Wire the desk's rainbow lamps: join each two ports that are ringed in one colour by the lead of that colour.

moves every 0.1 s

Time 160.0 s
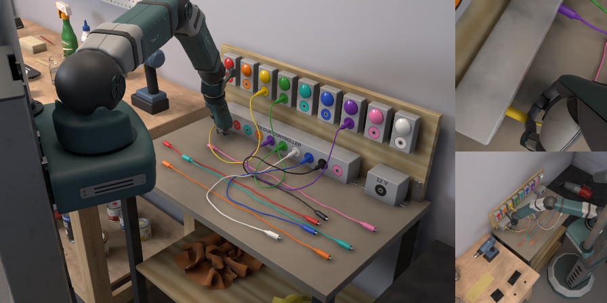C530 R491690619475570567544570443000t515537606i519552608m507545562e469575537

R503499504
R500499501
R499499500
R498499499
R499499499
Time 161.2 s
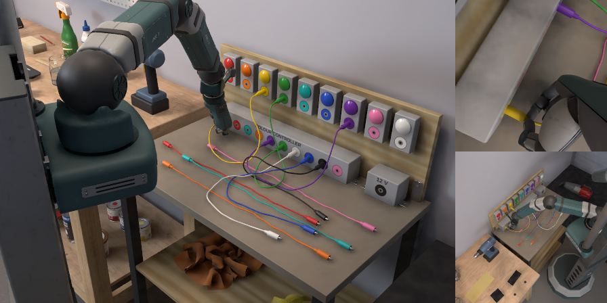C530 R491690619475570567544570444000t517537607i519552608m507545562e468573537

hold
Rt501505498i501497498m500500501
Rt501501499i500502499m500500504
Rt501496500i499508500m500499509
Rt500494501i498510500m499500508
Rt500494500
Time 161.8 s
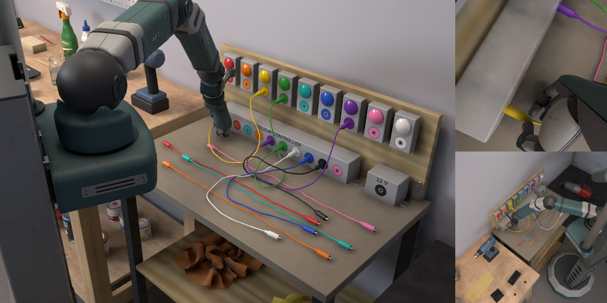C530 R491690619475570567544570444005t518532607i518561608m506544571e468573537

Rt500497500m500500502
Ri500501500m500500502
hold
Rm500500502
hold
Rm500499501
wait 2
R499489491
R499477480500499500500
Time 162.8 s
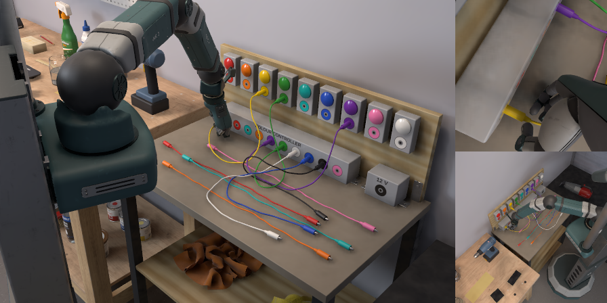C530 R490689618475570567544570444008t518531607i518563608m506543574e468571537

R499467467501496498500
R501466457501491497500
R512477450502483493500
R524490447502475490500
R531498446501471487500
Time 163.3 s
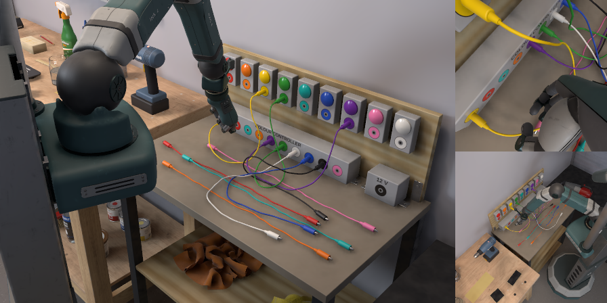C530 R495676596467570563562567458008t518531607i518563608m506543574e472548528

R532498446501470485500
R531498446500470484500
R531497446498471483500
R532498447497472482500
R533499448495472481500
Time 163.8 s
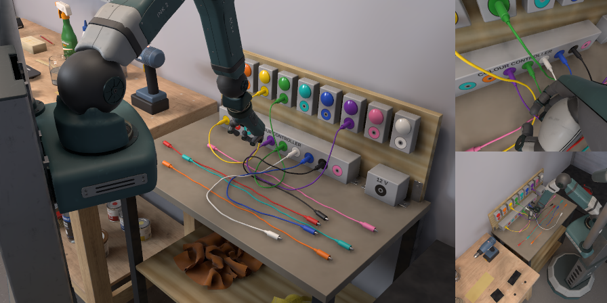C530 R510676568461582542590544498008t518531607i518563608m506543574e484540516

R534500451494472480500
R535501452492473480500
R536502453490474480500
R537502454489474479500
R538503454488475479500
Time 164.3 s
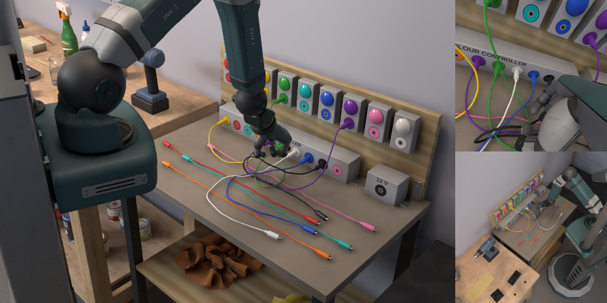C530 R529677543480597515592513538008t518531607i518563608m506543574e496538504

R538503454486476479500
R537504455484476480500
R536506456483477480500
R534512459484480482500
R530520465486484485500
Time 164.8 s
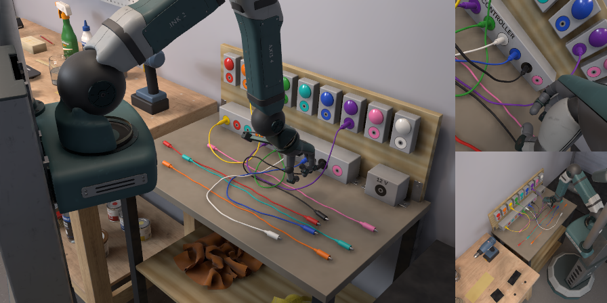C530 R548680520514598487571499570008t518531607i518563608m506543574e506542494

R519528477490490491500
R509530489496496496500
R503520496
hold
hold
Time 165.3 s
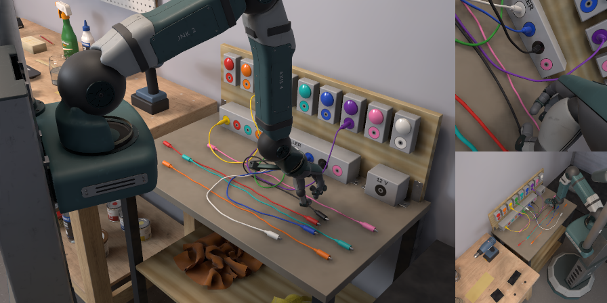C530 R554690514524595480565500576008t518531607i518563608m506543574e512552493

hold
R500500500
hold
hold
R501500500
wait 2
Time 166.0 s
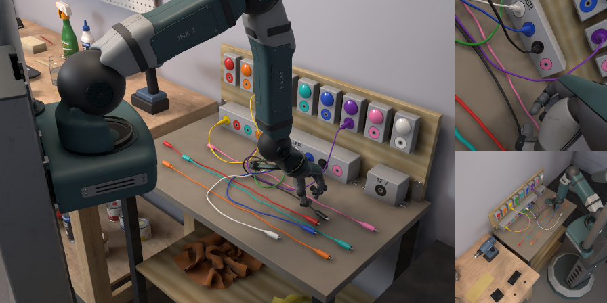C530 R554690514524595480565499576008t518531607i518563608m506543574e512552493

hold
R499506500500500500500
R499512499
R500516499
R501514498
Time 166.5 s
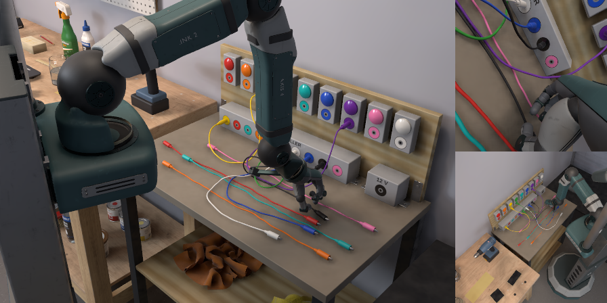C530 R554695514524595480565500576008t518531607i518563608m506543574e514556494

R503509495
R505503493499501499500
R505502492
R505503492
Rt500501500
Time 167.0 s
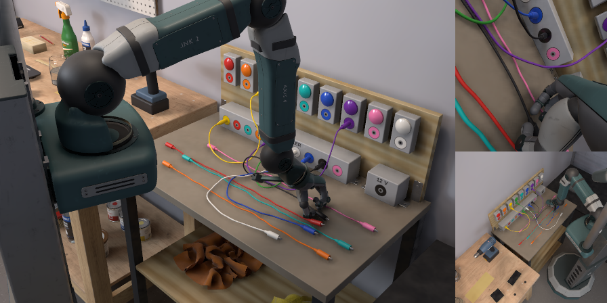C530 R557697511525595479566500575007t518531606i518563607m506543574e515559492

hold
R500502499500500500500
hold
hold
R500501500t500504500i500496501
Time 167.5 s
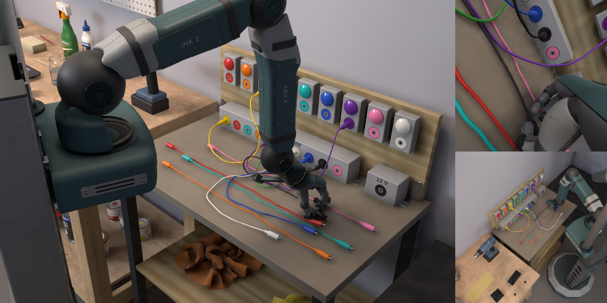C530 R557697510525595479566500575006t518532606i518563607m506543574e516559492

hold
Ri501496500
Rt500502500i501495500
hold
Rt500502500i500496501
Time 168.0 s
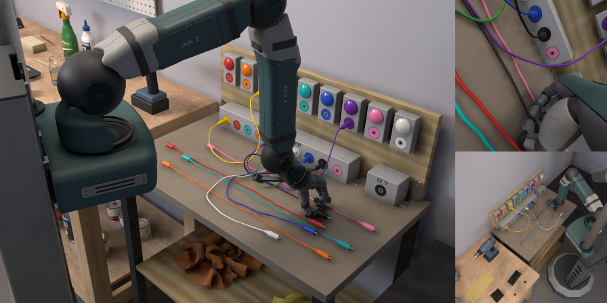C530 R557697510525595479566500575000t518536606i519556607m506543574e516559492

Rt500497500i500496501
Rt500499499i500499499
Rt501504497i501497497m500500498
Rt501509495i501494495m500500497
R500500500i501493496m500500497
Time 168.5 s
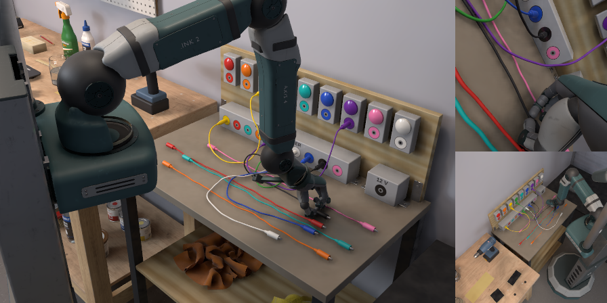C530 R557697510525595479566500575000t518537605i519554606m506543572e516559492

R499493499t500507497i501494497m500500497
R498485498t500503499i500496499m500500497
R497480497t500502500i500497500m500500497
R498481497m500500497
R499489498t501503499m500500497
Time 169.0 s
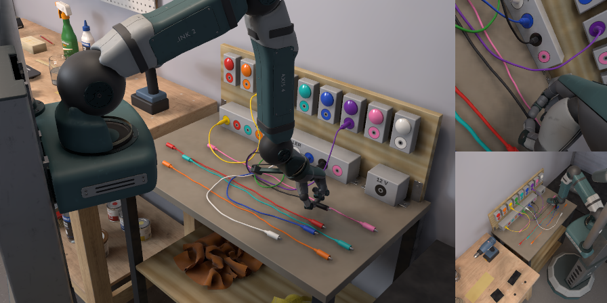C530 R556689509525594479566500575000t518537606i519554608m506543567e514552491

R500496499t501504499i501496498m500500497
hold
Rm500501497
R500497500499499500500
R500484500497496500500
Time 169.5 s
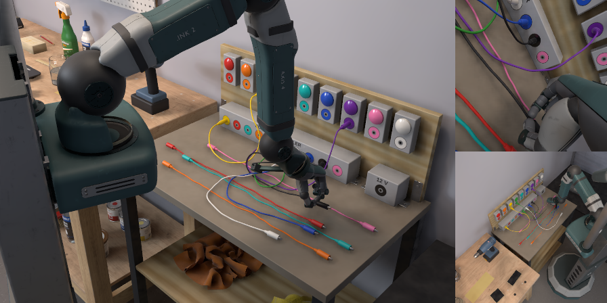C530 R556688509525594478565501576000t518537606i519554608m506544563e513551490

R500470500493492501500
R504463500488487502500
R510467501484481502500
R518482502481478502500t500505498i500495498m500501500
R523497502481476503500t500504498
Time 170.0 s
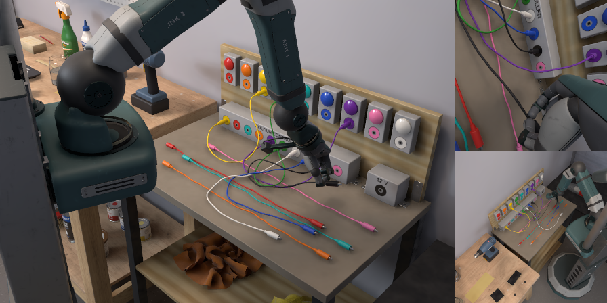C530 R561674509532587463540523589000t518537606i519554608m506545563e507538488

R525505501481476503500t500505498
R525506501482475504500t501506497i501494496
R524505501483475504500t501507497i501493496
R524505501484474504500t501508496i502492495
R525505501485473504500t501509496i502491495
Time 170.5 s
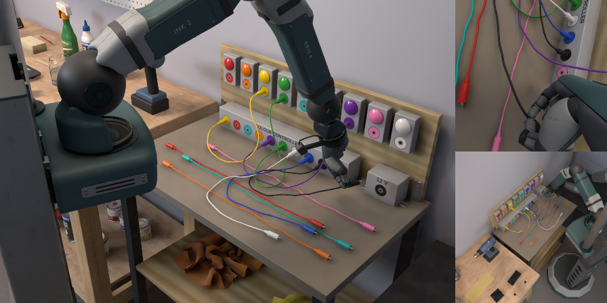C530 R574677510545577455497551586000t517538606i520554608m506545563e511545489

R525505500486473505500t501510495i502490494
R524506500487473505500
R524507500489474505500
R522516504492480504500
R520525509495488503500
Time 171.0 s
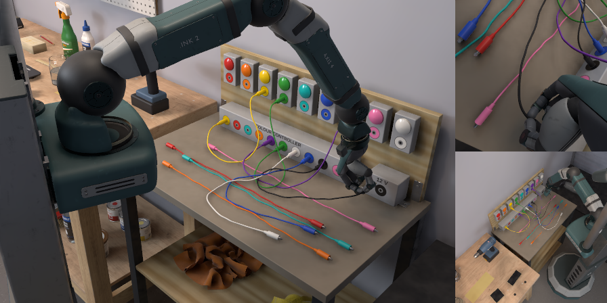C530 R586682511556574462460564565000t517538606i519553608m506545563e516557490

R516527512498495501500
R513522511
R507512507
Rt502507497i502493496
R500499501500500500500t502504498i501495497m500500499
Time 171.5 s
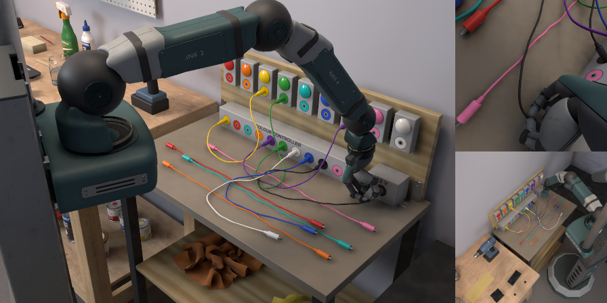C530 R591690515557574463458564564000t517538606i520553608m506545563e519570492

Rt501504498
R500500500
hold
R500500500500499500500
R501500501500497499500
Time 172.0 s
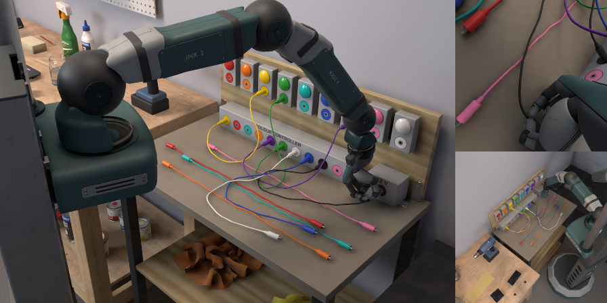C530 R591690515557574464457564563000t517537606i519554608m506545562e519570492

R501501503500496498500
R502501504500497498500
R503500503
R504500503500499500500
R503500503
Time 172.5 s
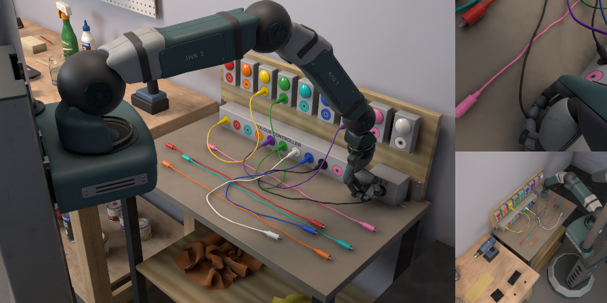C530 R592690517560573466455565561000t517537606i519554608m506545562e519571492

R502500503
R502499502t501506498i501494497
Rt500507497i501493496m500500501
Rt501508496i502492495
Rt501509495i502491494
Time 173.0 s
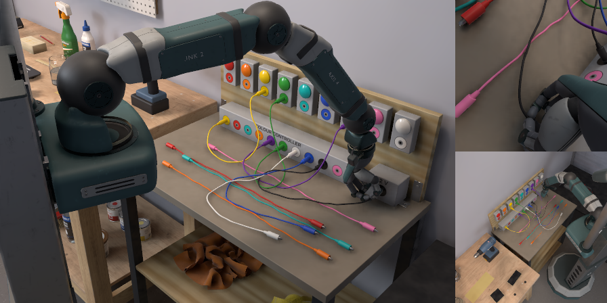C530 R592690517560573466455565561000t518538606i521553608m506545563e519571493

R500500500t501510495i502490494
R498500498
R497500497
R497500496t501509496i502492495
Rt500505498i501494497m500500499
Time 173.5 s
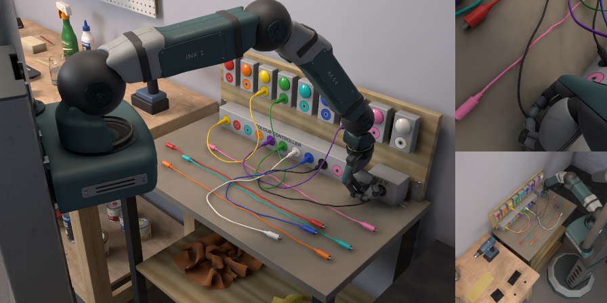C530 R591690516560573466455565561000t518538606i519553608m506545563e518570492

Ri501495497
hold
hold
R499500500499501503500
R499500500498502506500
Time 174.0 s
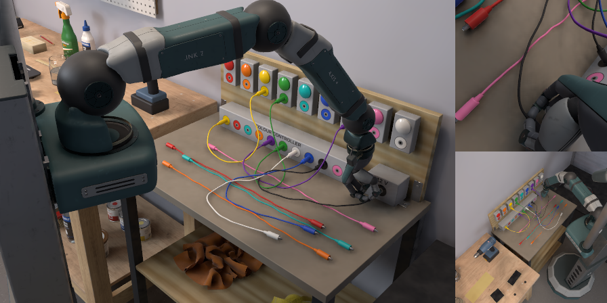C530 R591690516558574465454565561000t517538606i519554609m507545562e519570492

R500500501497502507500
R500500501498502506500
R501500501
R502500502
R503500503500500501500
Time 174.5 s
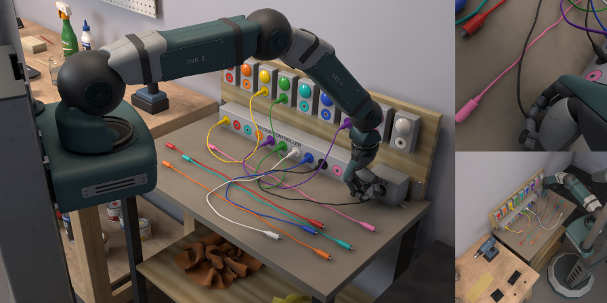C530 R591690516552576462451563560000t517538606i519554609m507545562e519575493

R504500503
R503500502
hold
Rt501506497i501494496m500500501
Rt501507497i502493496
Rt501508496i502491495
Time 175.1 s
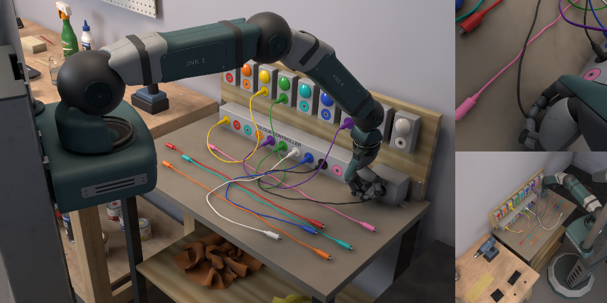C530 R592690517551577461451563560000t518538606i519554608m507545563e519577493

R502499502t501509495i502490494
R503499503t501510494
R504499504
R505499505
R506499505
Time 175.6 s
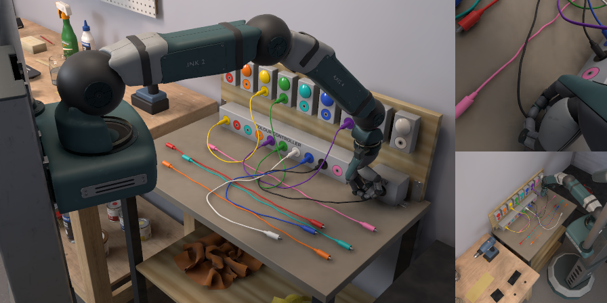C530 R593690518551577461451563560000t518538606i519553608m507545563e519578493

R506499506
R506499506
R506499505
R505499505
hold
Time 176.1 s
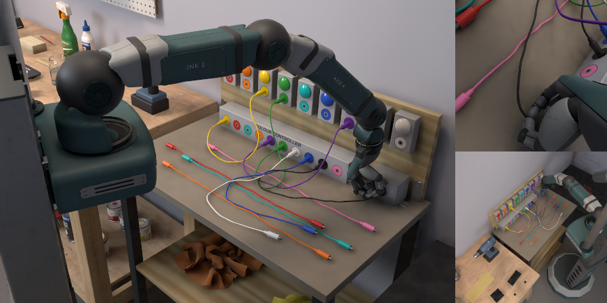C530 R594690519551577461451563560000t519538606i519553608m507545563e519580493

R502499502
R500499500
R498499498
R498499497
R498499498500500500500
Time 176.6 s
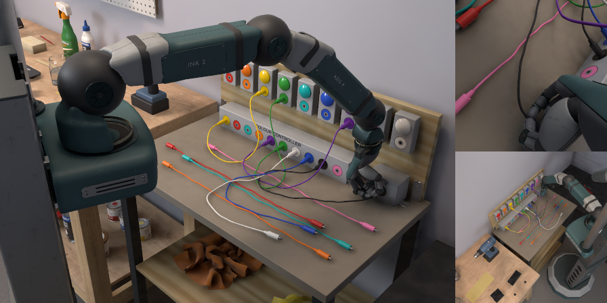C530 R593690518552577462451563560000t517538606i519553608m507545563e519578493

Rt501507497i501493496
Rt502508496i502492495
Rt502509495i502491494
Rt502510495
Rt501506497i499495496m500499502
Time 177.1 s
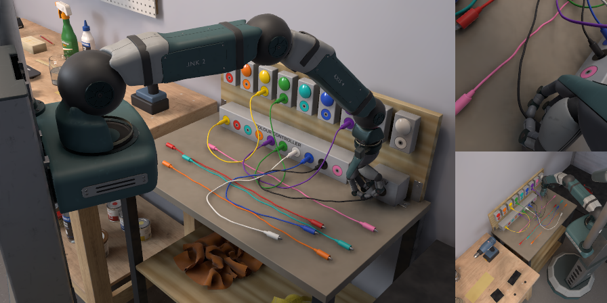C530 R593690518552577462451563560000t518538606i522553608m507545563e519578493

Rt500499499i497503498m500500506
Rt500493501i496509499m500498508
Rt501492502i498509500m500499508
R500500500t501494501m500499506
Rm500500502
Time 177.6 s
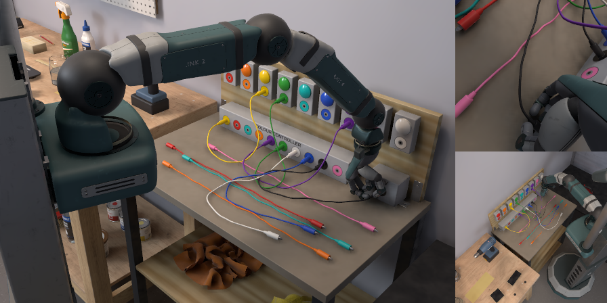C530 R593690518551577461451563560006t518531607i518562608m507543572e519577493

Rt500500499m500500501
hold
hold
R492491498
R482483494
R468482482
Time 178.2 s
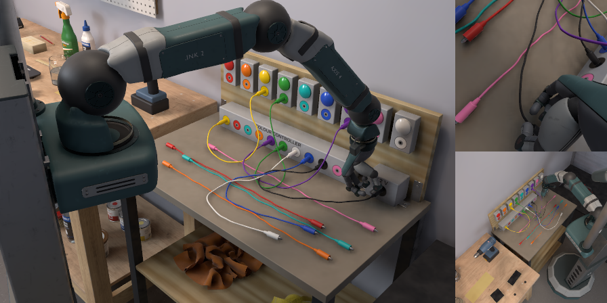C530 R588686516552577462451563560007t518531606i518563608m507543574e518571493

R458488472500503499500
R449491481503510498500
R444491500505517497500
R442492518508521497500
R443492527510524497500
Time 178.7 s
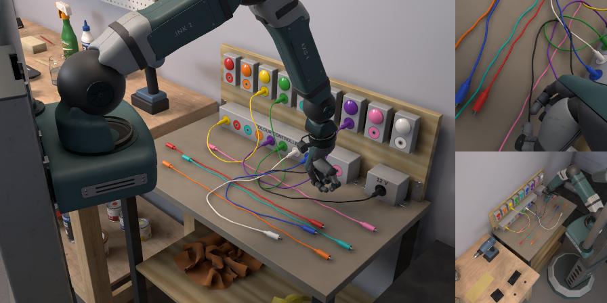C530 R561681514546578457471559575007t518531606i518563608m507543574e510548493

R444492531512525498500
R445492532513524499500
R446493533514524500500
R447494535515524501500
R450496539516524503500
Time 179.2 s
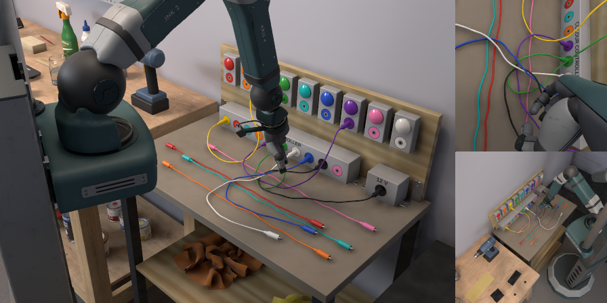C530 R533678530528588461509538592007t518531606i518563608m507543574e497538502

R452497541517523504500
R454498544518523506500
R456500547519523507500
R459502549519522509500
R461503550519522510500
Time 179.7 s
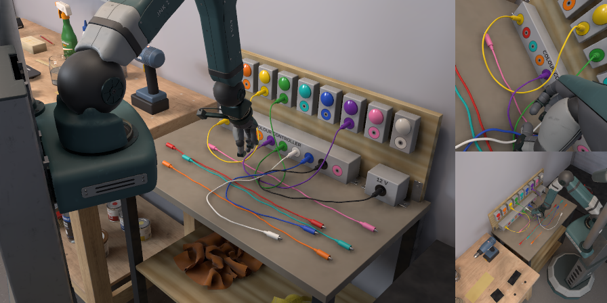C530 R511678554505599484543512590007t518531606i518563608m507543574e485537513

R462503550519521512500
R463505549519520513500
R466512544517517512500
R472521536514514511500
R482528522509508507500
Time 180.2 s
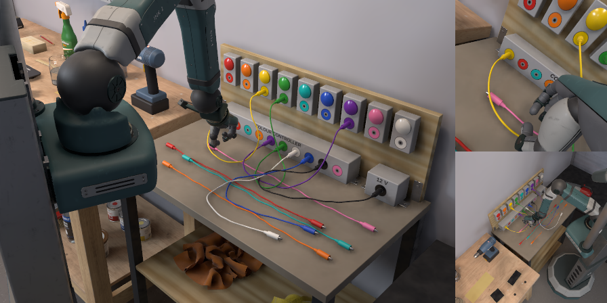C530 R494684576484598513567501575007t518531606i518563608m507543574e477546525

R492529509
R497519502
hold
R500501500
hold
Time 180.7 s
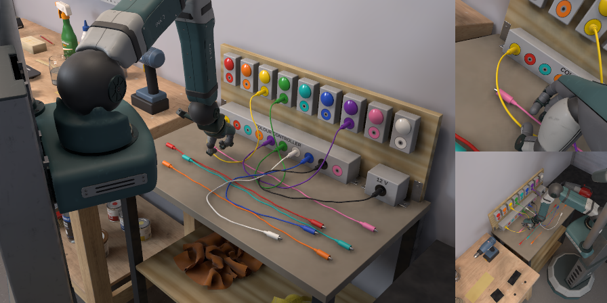C530 R493691578483597515567500574007t518531606i518563608m507543574e477554529

R501501500
R501506500
R500513500
R500517499
R501516500
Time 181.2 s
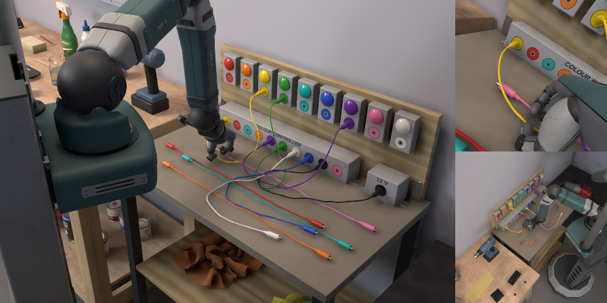C530 R493696578483597515567500574007t518531606i518563608m507543574e477558530

R501510500
hold
R500501499
hold
Rt499505500i500495500
hold
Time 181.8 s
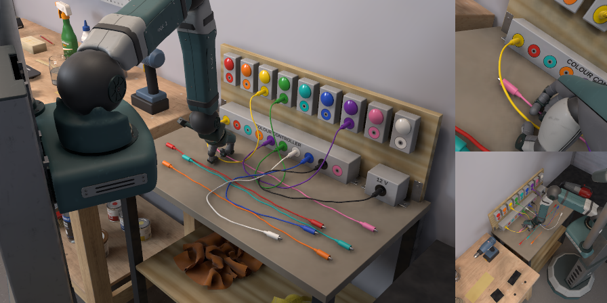C530 R493697578484597515567500574004t518533606i518561608m507543574e478561531

hold
Ri501495500
hold
Rt500501500i500495500
Rt500497500i500495500
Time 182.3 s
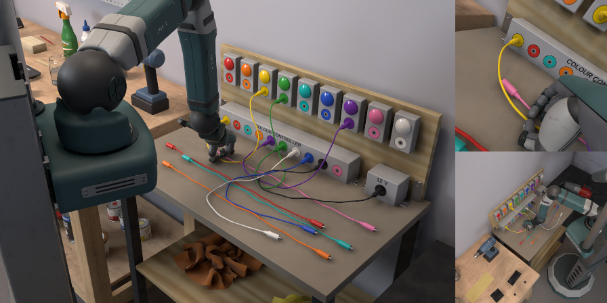C530 R493697578484597516567499574000t517536606i519555608m507543574e478561531

Ri500495500
Ri501495499
Ri501495499
Ri500499500
Rt501503499i500499499m500500499
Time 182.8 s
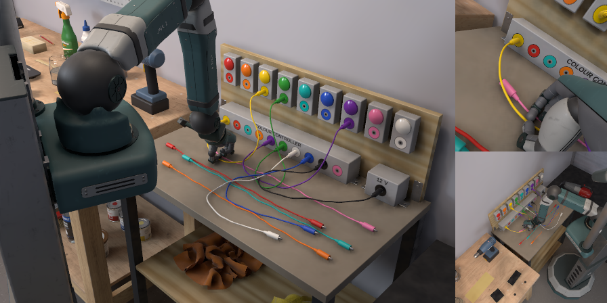C530 R493697578484597515567500574000t517534606i520550607m507543574e478561531

R499500500t501505499i501497498m500500497
R499495500t501506498i501495497
R500489500t501505498m500500497
R500485500t500506498m500500497
R500486499i501495497m500500497
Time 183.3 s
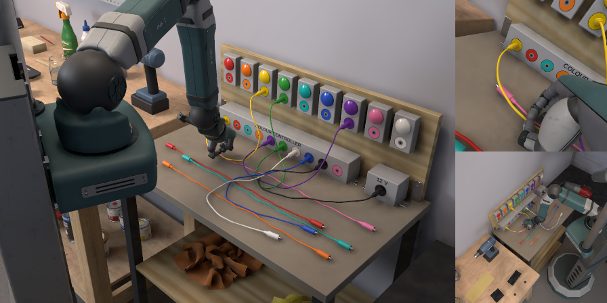C530 R493693578484597515567500574000t518536606i519550607m507543569e477557530

R500491500i501494497m500500497
Rm500500497
Ri501494496m500500497
Rt500507497i501494496m500500497
R501500500
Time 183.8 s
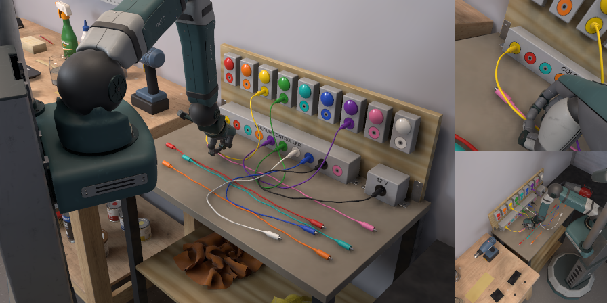C530 R493692578483597515567500574000t518536606i520549608m507543565e477555529

R509499504m500501498
R518498509499501499500
R523497512499501498500m500501499
R524498512
R524501511499501498500
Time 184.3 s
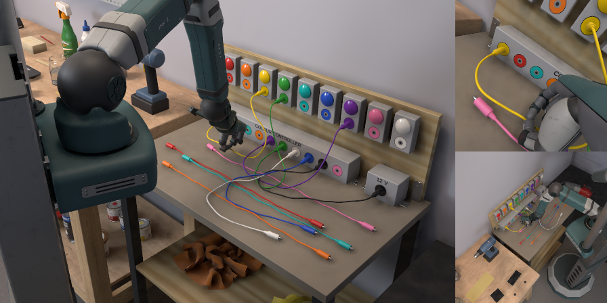C530 R502691583486598514568499573000t518537606i520549608m507545563e480556528

R523504510
R521506509499500498500
R518508507
R512511505
R507512503
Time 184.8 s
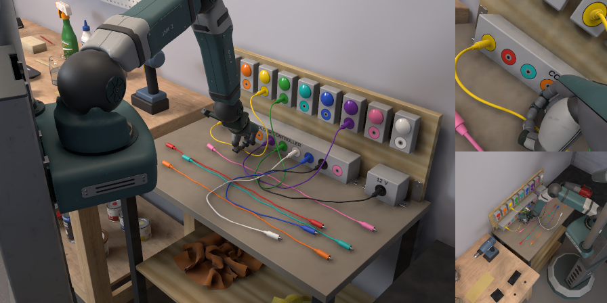C530 R511695587488598513568499573000t518536606i520549608m507545563e484562528

R503509501
hold
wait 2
R500499500500500500500
hold
Rt500504498i500498497m500500502
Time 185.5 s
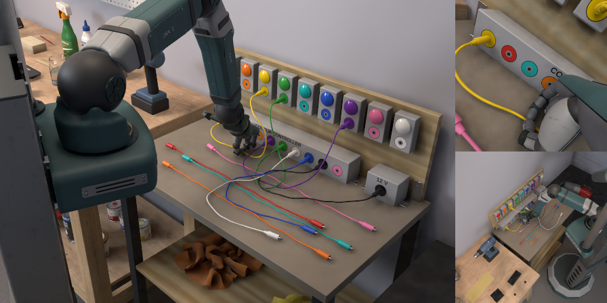C530 R511697587488598513568499573000t518536606i520550608m507545563e484564528

Rt500498499i499507499m500499507
Rt500494501i498512500
Ri498513501m500500505
Rt500496501i499507501
Rm499500502
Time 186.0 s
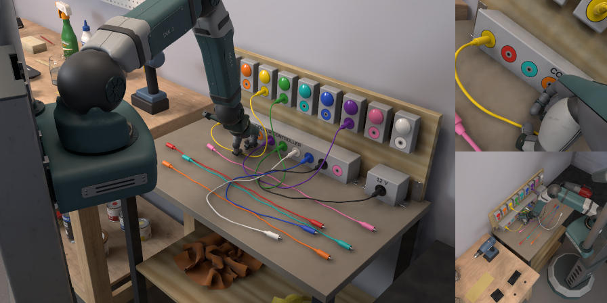C530 R511697587488598513568499573006t518532606i518563608m507544571e484564528

Rt500498500m499500504
R500499499t500498500
R498491499m500500502
R496482499
R492478498501500501500t500501500
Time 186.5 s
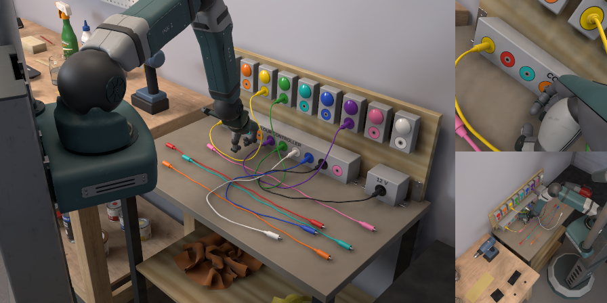C530 R510692587488598513568499573008t518530606i518563608m506544574e483561528

R489480497t500501500
R492488498
R496495499
hold
R500500500
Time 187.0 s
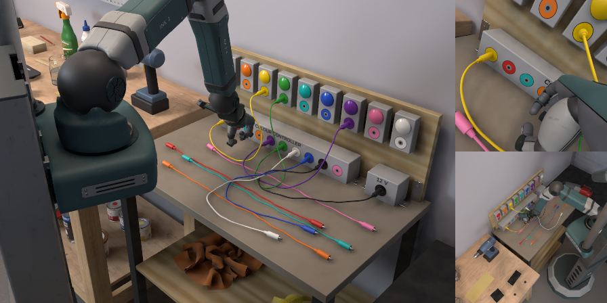C530 R508688586487598514568499573007t518531606i518563608m506544574e481555527

R498501499
R489502497503503503500
R479504494506507506500
R473505493509509507500
R471506492509509508500
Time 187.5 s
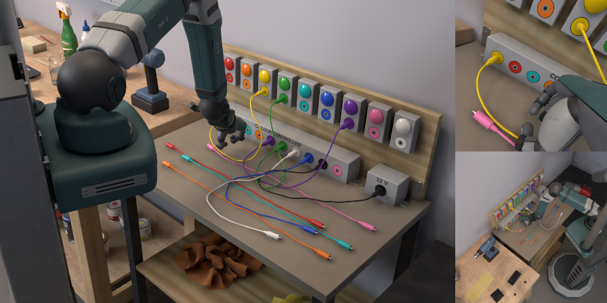C530 R499689584481595524575498566007t518531606i518563608m506544574e479556528

R472506493508508508500
R476505494507507507500
R485503496505504505500
R494501499
R498500500
